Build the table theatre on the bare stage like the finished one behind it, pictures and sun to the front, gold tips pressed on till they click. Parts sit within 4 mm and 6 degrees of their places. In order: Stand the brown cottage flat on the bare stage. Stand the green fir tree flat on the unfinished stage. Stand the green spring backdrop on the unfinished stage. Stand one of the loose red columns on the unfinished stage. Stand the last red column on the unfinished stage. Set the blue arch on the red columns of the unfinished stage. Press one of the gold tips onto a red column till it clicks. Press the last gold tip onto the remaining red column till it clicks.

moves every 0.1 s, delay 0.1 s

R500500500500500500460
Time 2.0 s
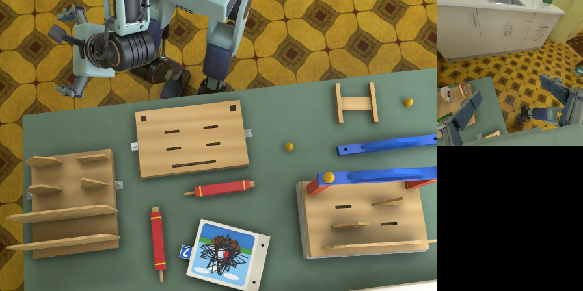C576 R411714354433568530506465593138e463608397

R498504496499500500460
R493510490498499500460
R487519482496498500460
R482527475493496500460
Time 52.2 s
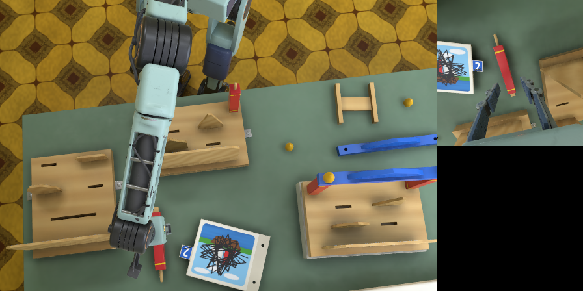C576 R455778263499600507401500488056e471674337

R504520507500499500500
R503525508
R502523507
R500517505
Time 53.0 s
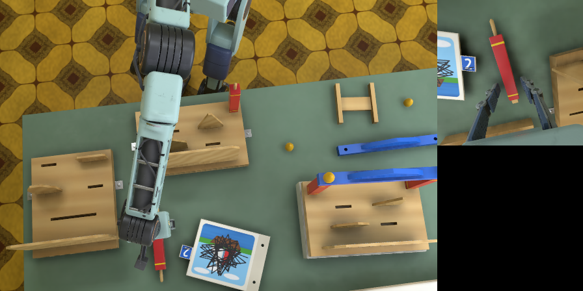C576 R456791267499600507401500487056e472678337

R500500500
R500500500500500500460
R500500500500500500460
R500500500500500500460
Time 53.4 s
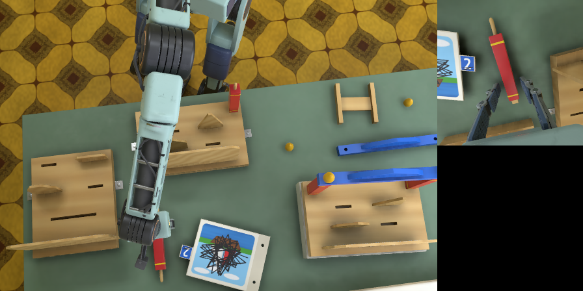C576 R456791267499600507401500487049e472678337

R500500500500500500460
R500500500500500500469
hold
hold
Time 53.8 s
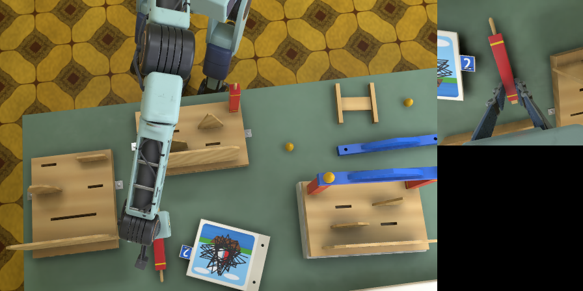C576 R456791267499600507401500487025e472678337

hold
R499490500500499500500
R498478500498498499500
R494468500491491498500
R489463501485484496500
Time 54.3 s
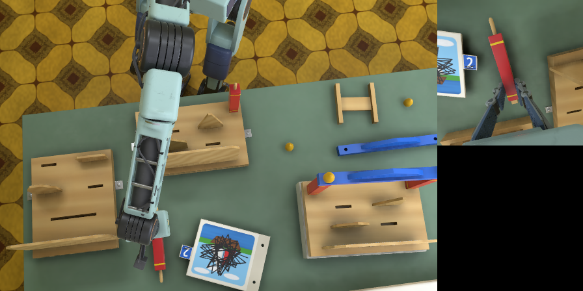C576 R455787267499600506401500486025e472674337

R486463502482481494500
R485466502480479492500e451447529
R486470504481478490500
R487470505481478488500
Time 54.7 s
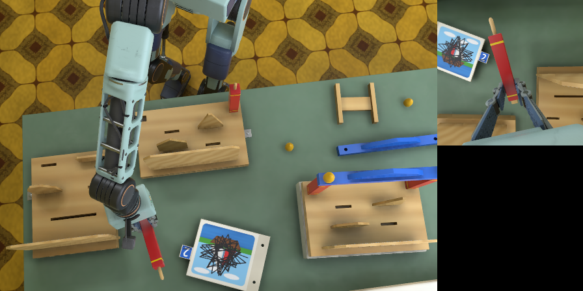C576 R450772267509598480409500460025e460649347

R488471510482478486500
R489470515483478485500
R490469523484477483500
R492469530485477482500
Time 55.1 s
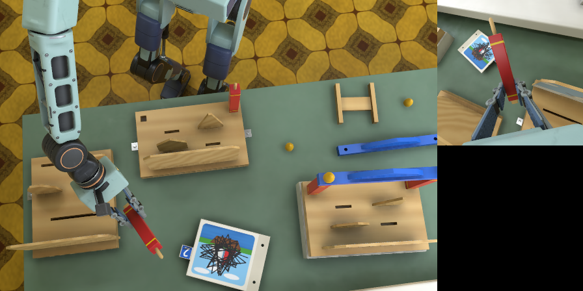C576 R445759272535586462427500432025e430641363

R493469538487478480500
R495469545489478479500
R496471549491479479500
R497473553492480480500
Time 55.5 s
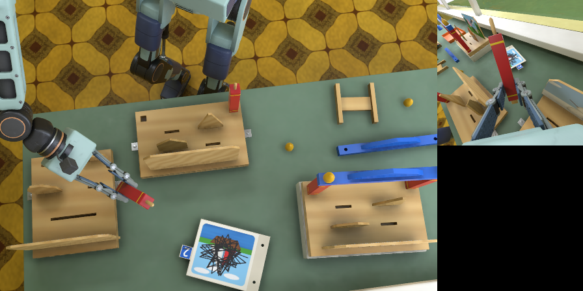C576 R441745288568564464453500412025e408645380

R498476556494480480500
R498480557496481481500e476524518
R498489557498481481500
R498499559499481481500
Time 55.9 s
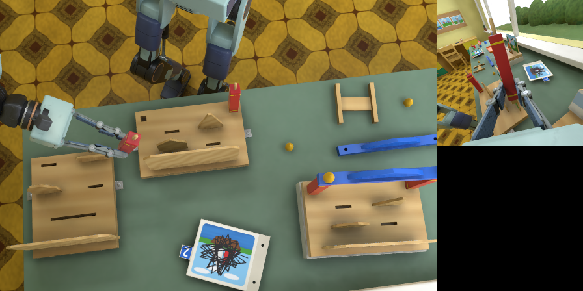C576 R440735311590540481480499402025e397653391

R499515552500483482500
R499530544501486485500
R499543534501489489500
R500551526501491492500
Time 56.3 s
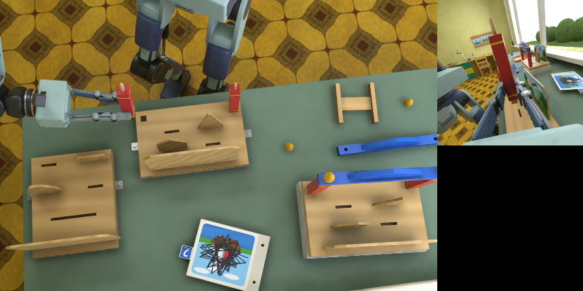C576 R440740333599516503503499400025e389668393

R500553516501494495500
R500548509501497498500e500544491
R501537505e500532495
R501524502
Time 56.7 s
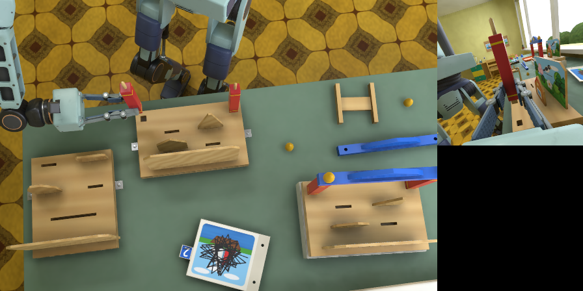C576 R439762341599507512512499401025e387691388

R500516501
R500511501
R500507500500500500500
R500504500
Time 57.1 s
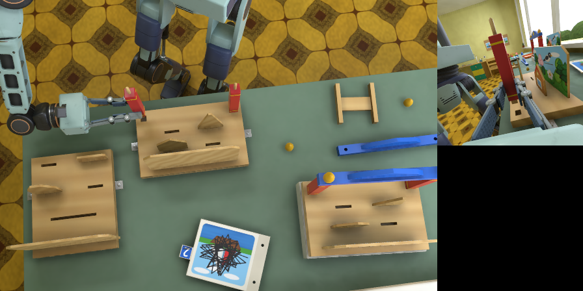C576 R439770342599508512512500401025e388697387

R500502500
hold
hold
hold
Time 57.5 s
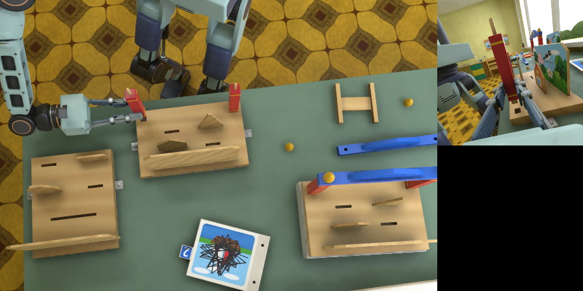C576 R439771342599508512512500401025e388698386

hold
R500501500
R499503500
R499504500
R500505500
R500505500499500500500
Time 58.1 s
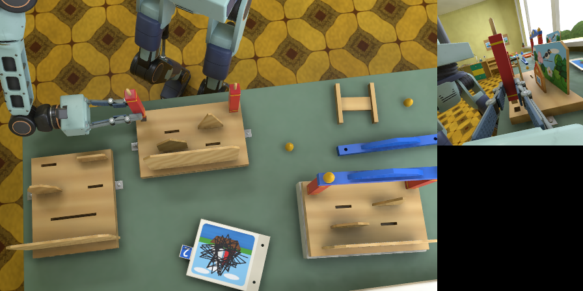C576 R439772342599508512512500401025e388700386

R500505500
R500505500
R500505500
R500505500
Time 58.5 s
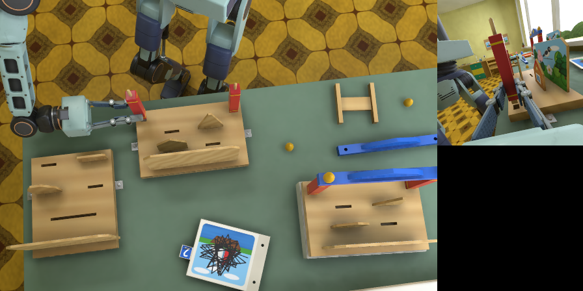C576 R439775342599508512512499401025e389702386

R500506500
R500506500
R500505500
R500505500
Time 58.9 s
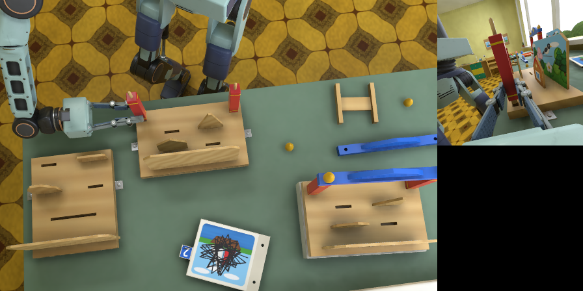C576 R439777341599507512512499401025e389704385

R500505500
R500505500
R500505501
R500505501
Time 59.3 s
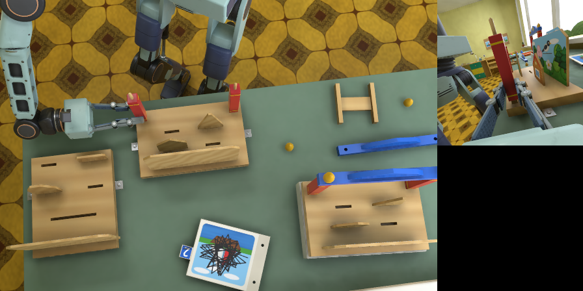C576 R439779341599507512512499401025e390706385

R500506500
R500505499
R500505500
R500504500
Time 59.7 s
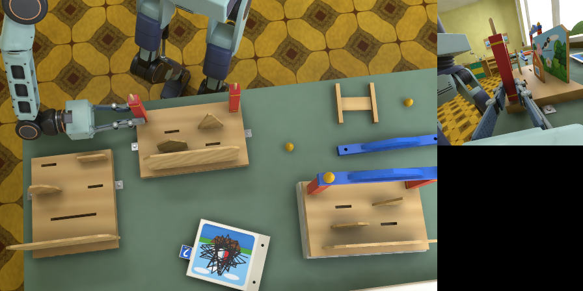C576 R439782342599508512512499401025e390708384

hold
hold
R500500500
hold
hold
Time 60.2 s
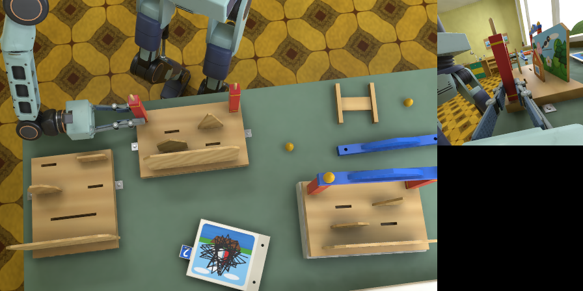C576 R439782342599508512512499401025e390709384

hold
R500500500500500500525
hold
hold
hold
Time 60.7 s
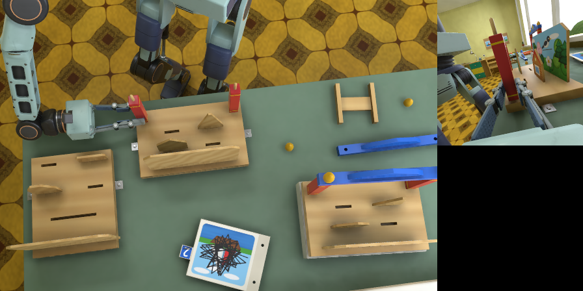C576 R439782342599508512512499401033e390709384

hold
hold
hold
hold
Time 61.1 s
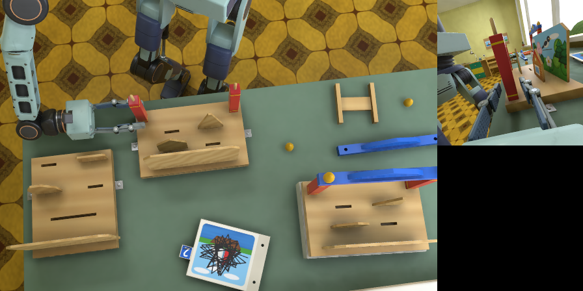C576 R439782342599508512512499401050e390709384

hold
hold
R501500500
hold
hold
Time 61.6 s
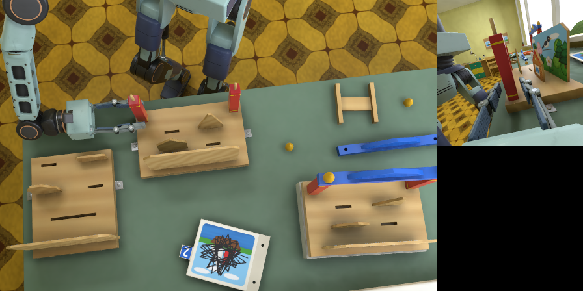C576 R439782342599508512512499401050e390709384

hold
R491494499
R481486497500500501500
R473474496500500502500
R472461496500500503500
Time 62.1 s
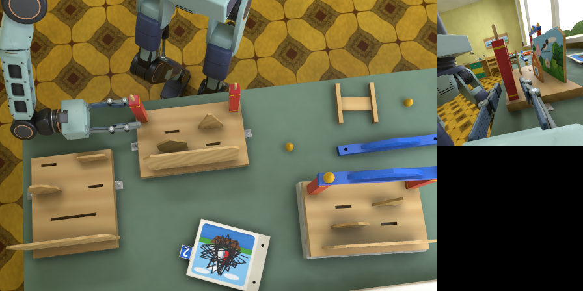C576 R435779341599508512512499401050e390707385

R478450497500500504500
R487443498499500505490
R498441499499499505500e499442512
R508443500500499505500e503443514
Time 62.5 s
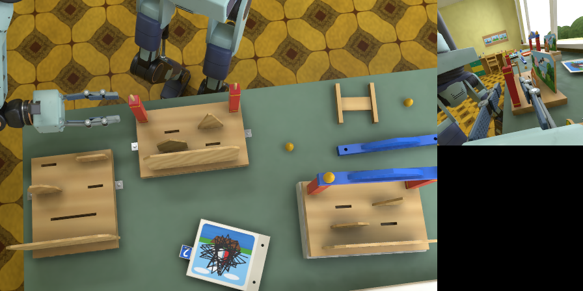C576 R426759340598515512512499401048e388688387

R523449501500500506500e509440513
R537456503499500507500
R548467504499500507500
R554477505499500507500
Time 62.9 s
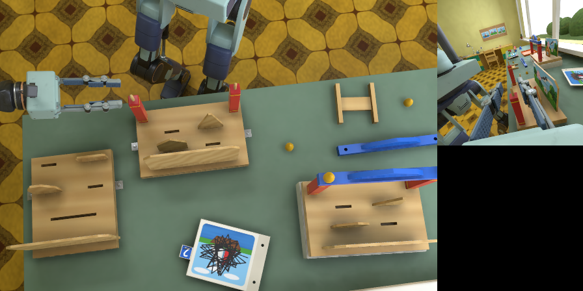C576 R436736340596525512513499401040e392660393

R557486505499500507500
R560491505499500507500
R559496505499500507500e523471500
R560499505499500507500e522476498
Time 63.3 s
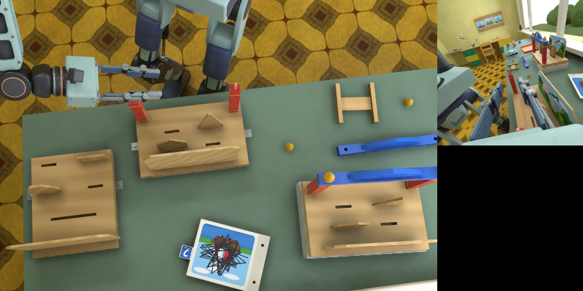C576 R461729343593536511512500401040e403641395

R560501504499500506500
R561503503499500506500
R561503501499500507500
R560503500499500507500
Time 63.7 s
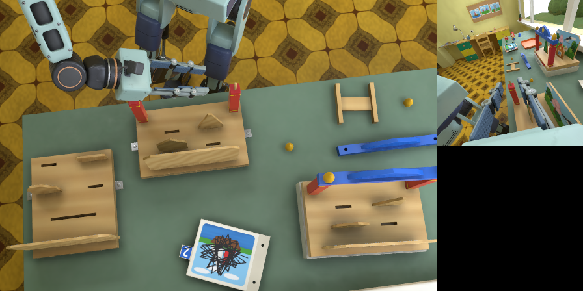C576 R487729345588545511513500401040e413631393

R561504498499500506500
R560505496499501506500
R561505494499501506500e524498477
R561505493499501506500e526501474
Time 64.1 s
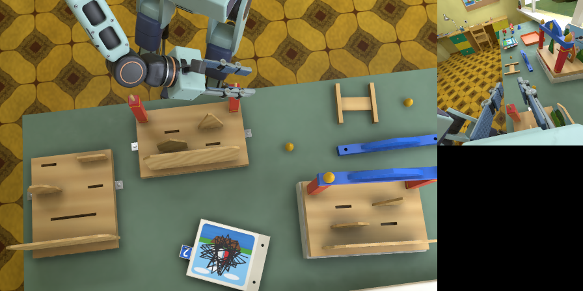C576 R513731345583554511513500401040e425626385

R560505490499501506500e530502472
R561506488499500506500e536504471
R561506487499500505500e541505472
R561507486498501505500e546505473
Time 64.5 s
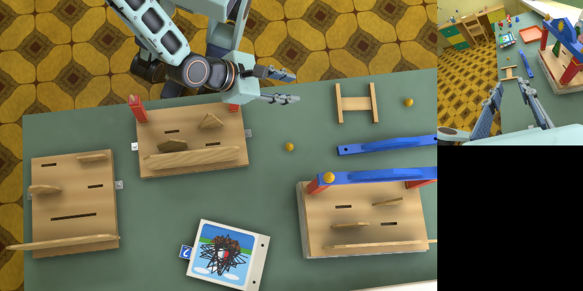C576 R539733341577562511513501401040e438627373

R559508485498501505500e549505477
R560509484499501505500e554507480
R560512484499501505500e557510483
R558515484499501505500e557513486
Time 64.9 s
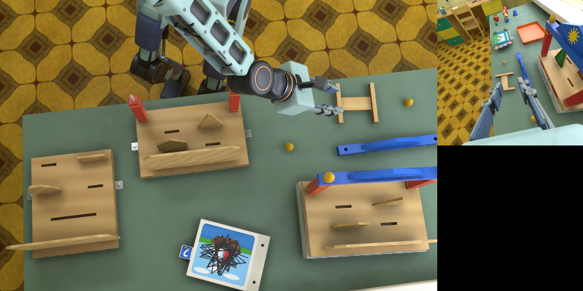C576 R565737335572569510513501401040e461629363

R556520485499501505500e558518488
R556525485498500505500e559523490
R552531486498500505500
R548536488499501504500
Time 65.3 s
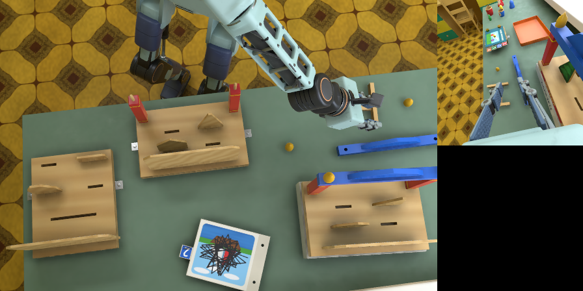C576 R590745329566574510513501401040e486636358

R542542490499501504500
R534544491498501503500
R524539494
R514530496499501501500
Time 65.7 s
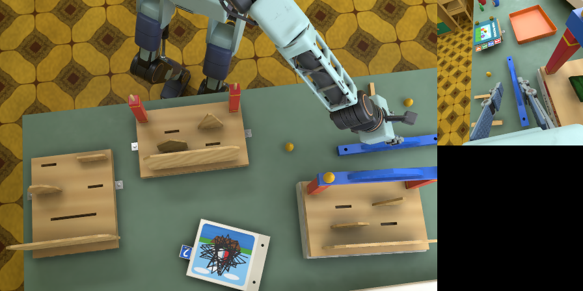C576 R608761325562578509513501401040e507651355

R508520497
R505513499
R502509500
R502507500
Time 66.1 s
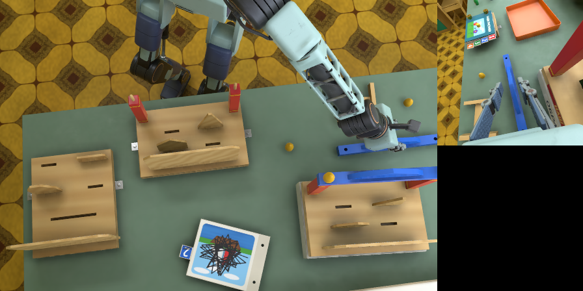C576 R612770324561579508512501401040e512659354

hold
hold
hold
R503510501
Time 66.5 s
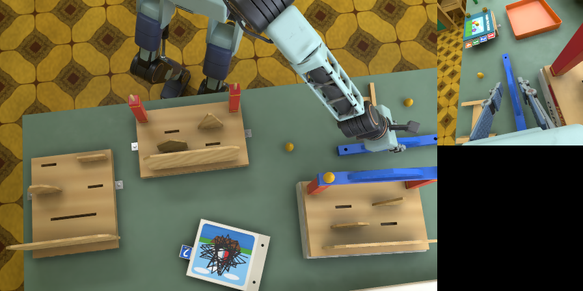C576 R613772324561579508512500401040e513661353

R507521501
R508525502
R508522501499500500500
R506516501
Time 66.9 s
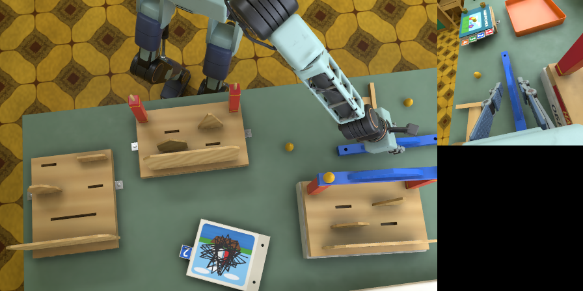C576 R615779324561579508512500401040e515667353

R504511501
R502506500
R501504500
hold
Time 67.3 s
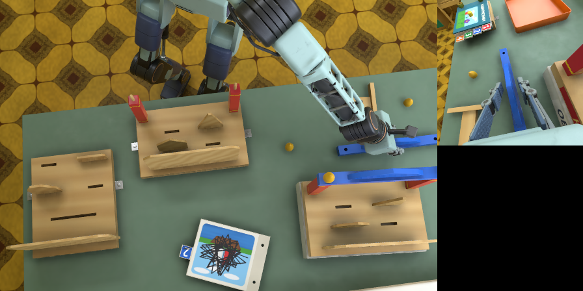C576 R617785324561579507512500401040e517672352

hold
R500500500500500500460
hold
hold
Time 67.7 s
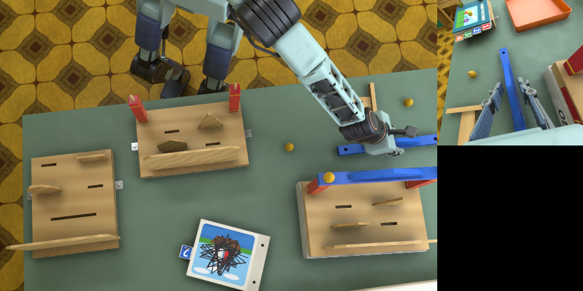C576 R617785325561579507512500401039e518672352

hold
hold
hold
hold
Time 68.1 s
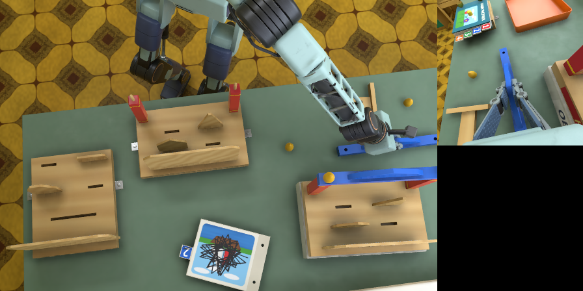C576 R617785325561579507512500401011e518672352

hold
R499489500
R497478501
R487466502
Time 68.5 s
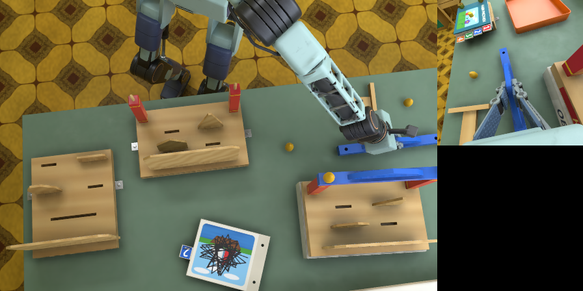C576 R617781325561579507512499401011e517668353

R474461504
R462460505
R454464507
R449469508
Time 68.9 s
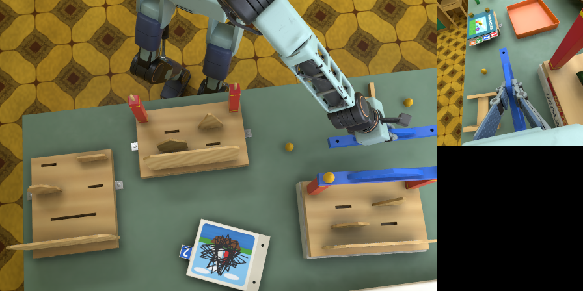C576 R604766326561579506512499401011e508654354

R447472508
R446474509
R445476509e453472510
R445478509
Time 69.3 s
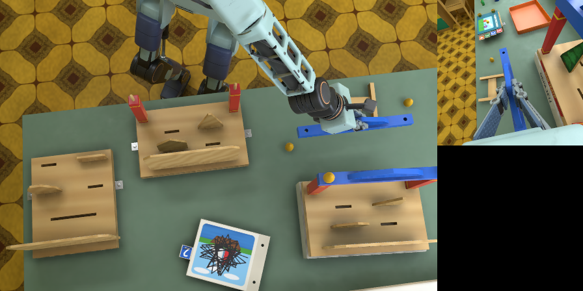C576 R581755330561579506512499401011e488638356

R445479508
R445479509
R444479509
R445479509501500500500
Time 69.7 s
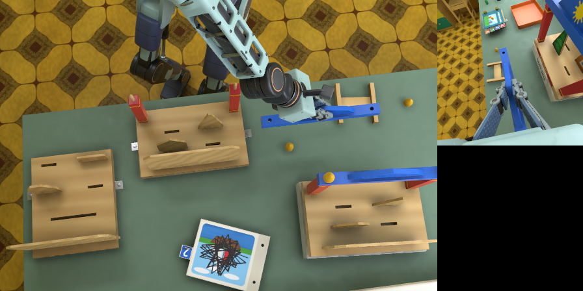C576 R557745334561579506512499401011e469627364

R445479508
R445479508
R444479509
R444479509
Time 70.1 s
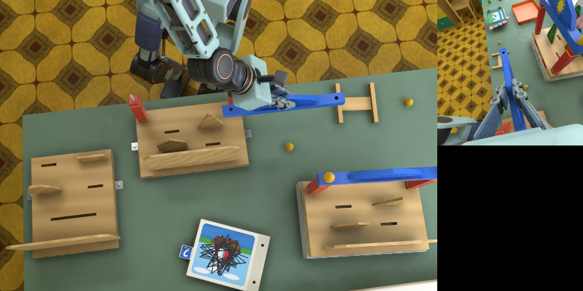C576 R532736337561579506512499401011e456617379

R445480508
R444480508
R444481509
R443483508
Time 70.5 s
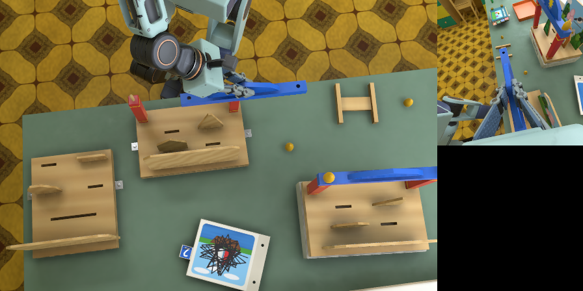C576 R508728341561579506512499401011e453610395

R443485508
R446490508
R450495507
R463503506
